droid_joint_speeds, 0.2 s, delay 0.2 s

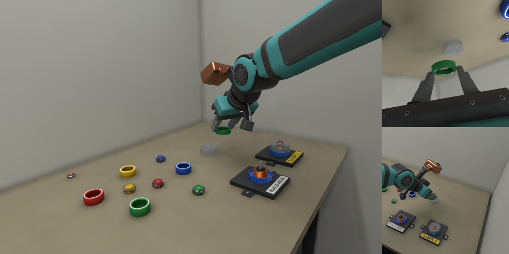R joints 38 -13 125 -4 25 6, 522 -368 100, 52 -44 -73, 65 76 0, 48. Base. Camera 288 268 300, 46 -84 -28, -88 -46 -4

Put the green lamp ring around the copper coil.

[-0.31, -0.23, 0.17, -0.78, 0.55, 1.37, 0.63, 0.000, 0.000, 0.00]
